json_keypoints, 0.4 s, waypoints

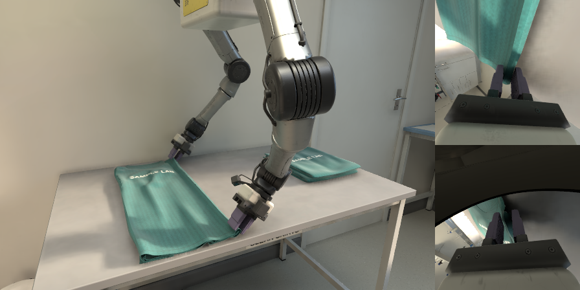R 74 -371 29, 64 0 -77, -77 0 -64, 19. L 70 251 29, 64 0 -77, -77 0 -64, 19. Base. Camera 391 831 449, -40 -87 -28, -91 41 0
{"right": {"points": [-3.1, -371.5, 120.9, 88.6, -371.3, 41.2, 58.6, -371.3, 16.2]}, "left": {"points": [-6.9, 251.7, 120.9, 55.4, 251.5, 16.5, 85.0, 251.5, 41.3]}, "base": [0.0, 0.0, 0.000]}

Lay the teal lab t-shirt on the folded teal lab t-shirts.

{"right": {"points": [-31.9, -365.1, 152.9, 60.0, -364.8, 73.3, 30.0, -364.9, 48.3]}, "left": {"points": [-34.7, 250.5, 153.4, 26.6, 250.1, 48.5, 56.4, 250.1, 73.0]}, "base": [-0.2, 0.0, 0.000]}
